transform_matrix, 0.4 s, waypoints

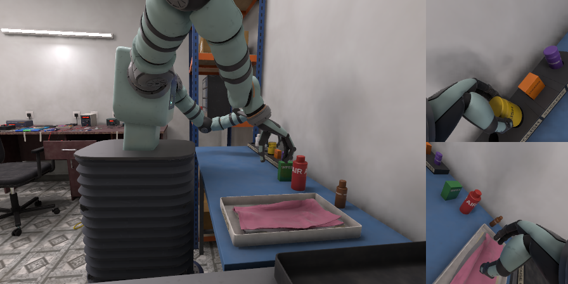R 402 -289 151, 0 0 -100, 100 1 0, 49, tips 12 9 104, 18 70 105, 4 70 105. L 589 238 77, 0 1 -100, -100 4 0, 35, tips 13 -13 104, 18 -61 105, 4 -61 105. Base. Camera 187 -861 308, 8 98 -19, 100 -8 1
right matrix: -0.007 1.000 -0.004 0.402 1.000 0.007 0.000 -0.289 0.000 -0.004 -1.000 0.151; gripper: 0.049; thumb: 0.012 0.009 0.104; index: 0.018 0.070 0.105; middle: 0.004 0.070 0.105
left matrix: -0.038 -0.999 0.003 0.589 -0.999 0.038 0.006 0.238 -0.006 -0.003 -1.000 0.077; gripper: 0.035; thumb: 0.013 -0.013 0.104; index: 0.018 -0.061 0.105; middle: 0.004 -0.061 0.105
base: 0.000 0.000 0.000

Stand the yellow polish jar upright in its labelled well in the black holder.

right matrix: -0.007 1.000 -0.003 0.402 1.000 0.007 0.000 -0.289 0.000 -0.003 -1.000 0.151
left matrix: -0.038 -0.999 0.003 0.589 -0.999 0.038 0.006 0.238 -0.006 -0.003 -1.000 0.070; gripper: 0.021; thumb: 0.014 -0.027 0.102; index: 0.017 -0.052 0.103; middle: 0.003 -0.055 0.104
